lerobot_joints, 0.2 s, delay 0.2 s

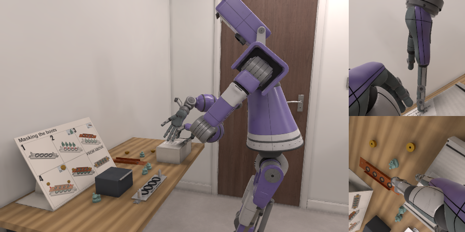R joints 40 43 -42 96 91 -51 112, 473 -56 201, 14 99 3, 26 -1 -96, 48, tips 69 87 87, 34 146 93, 4 155 101, -23 148 93. L joints 49 12 -100 99 -40 -95 102, 405 -69 114, 67 -2 -74, -74 -4 -67, 30, tips 15 -21 124, 21 -66 125, 4 -66 125, -12 -66 122. Torso joints 536. Base. Camera -21 1244 511, 33 -93 -19, -94 -33 -1
{"right_j1.pos": 39.6, "right_j2.pos": 42.7, "right_j3.pos": -42.5, "right_j4.pos": 96.1, "right_j5.pos": 90.6, "right_j6.pos": -50.7, "right_j7.pos": 111.8, "right_grip.pos": 50, "right_thumb_x.pos": 69.1, "right_thumb_y.pos": 87.5, "right_thumb_z.pos": 86.7, "right_index_x.pos": 34.1, "right_index_y.pos": 146.4, "right_index_z.pos": 92.8, "right_middle_x.pos": 4.1, "right_middle_y.pos": 154.8, "right_middle_z.pos": 100.8, "right_ring_x.pos": -22.9, "right_ring_y.pos": 148.2, "right_ring_z.pos": 93.2, "left_j1.pos": 49.2, "left_j2.pos": 11.6, "left_j3.pos": -100.3, "left_j4.pos": 99.2, "left_j5.pos": -39.7, "left_j6.pos": -95.0, "left_j7.pos": 101.8, "left_grip.pos": 31, "left_thumb_x.pos": 15.5, "left_thumb_y.pos": -21.1, "left_thumb_z.pos": 123.7, "left_index_x.pos": 20.7, "left_index_y.pos": -66.2, "left_index_z.pos": 124.9, "left_middle_x.pos": 4.4, "left_middle_y.pos": -65.5, "left_middle_z.pos": 125.2, "left_ring_x.pos": -12.0, "left_ring_y.pos": -66.0, "left_ring_z.pos": 121.6, "t1.pos": 536.4, "forward.pos": 0.0, "left.pos": 0.0, "turn_left.pos": 0.0}

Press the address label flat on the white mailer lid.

{"right_j1.pos": 39.3, "right_j2.pos": 42.4, "right_j3.pos": -42.4, "right_j4.pos": 95.3, "right_j5.pos": 91.2, "right_j6.pos": -50.8, "right_j7.pos": 110.9, "right_grip.pos": 54, "right_thumb_x.pos": 69.2, "right_thumb_y.pos": 87.2, "right_thumb_z.pos": 86.1, "right_index_x.pos": 33.7, "right_index_y.pos": 146.3, "right_index_z.pos": 92.9, "right_middle_x.pos": 2.6, "right_middle_y.pos": 163.8, "right_middle_z.pos": 85.8, "right_ring_x.pos": -22.8, "right_ring_y.pos": 148.5, "right_ring_z.pos": 93.1, "left_j1.pos": 47.9, "left_j2.pos": 12.0, "left_j3.pos": -100.9, "left_j4.pos": 102.5, "left_j5.pos": -41.0, "left_j6.pos": -97.3, "left_j7.pos": 100.3, "left_grip.pos": 31, "left_thumb_x.pos": 14.7, "left_thumb_y.pos": -22.7, "left_thumb_z.pos": 124.0, "left_index_x.pos": 20.6, "left_index_y.pos": -66.3, "left_index_z.pos": 124.9, "left_middle_x.pos": 4.4, "left_middle_y.pos": -65.7, "left_middle_z.pos": 125.2, "left_ring_x.pos": -12.0, "left_ring_y.pos": -65.5, "left_ring_z.pos": 121.3, "t1.pos": 535.9, "forward.pos": -0.2, "left.pos": -0.1, "turn_left.pos": 0.0}
